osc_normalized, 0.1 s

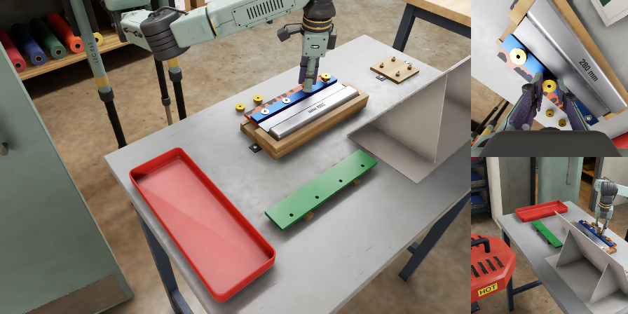R 734 311 75, 1 0 -100, 83 -55 0, 24. Base. Camera 1336 -186 603, -62 30 -73, 45 89 -1

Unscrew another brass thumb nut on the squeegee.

[0.000, 0.000, 0.000, -0.005, 0.002, 0.004, 0.75, 0.000, 0.000, 0.000]
